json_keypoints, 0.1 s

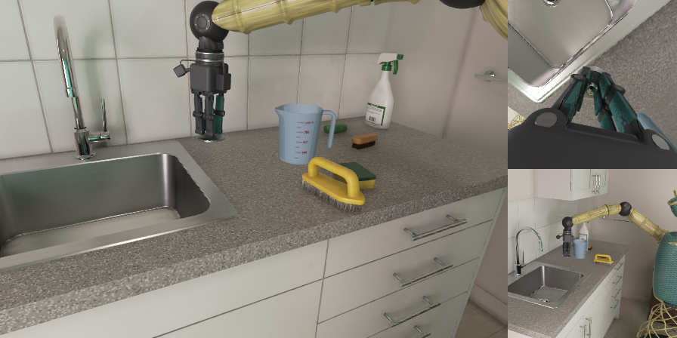R 844 191 1033, 2 3 -100, 58 -82 -1, 19. Camera 81 448 1271, 82 -41 -40, -44 -90 3
{"arm": {"points": [841.2, 186.9, 1152.9, 832.7, 206.5, 1033.2, 855.0, 174.8, 1032.7]}}

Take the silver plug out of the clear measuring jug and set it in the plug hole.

{"arm": {"points": [838.7, 230.2, 1127.4, 836.9, 246.2, 1008.0, 849.4, 230.7, 1007.4]}}
